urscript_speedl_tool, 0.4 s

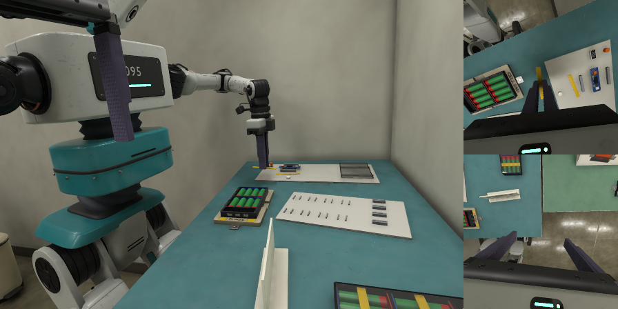R -166 31 247, 0 100 0, -46 0 -89, 128. L 88 256 877, 0 100 0, 51 0 86, 11. Base. Camera 329, -2 23 97, 99 10 0

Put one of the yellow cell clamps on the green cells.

speedl(in_tool([0.000, 0.000, 0.000, 0.00, 0.00, 0.00]), a=5) # right
rq_move(0) # right
speedl(in_tool([-0.019, -0.254, 0.010, -0.01, -0.02, -0.33]), a=5) # left
rq_move(238) # left
set_base([0.000, 0.000, 0.000])
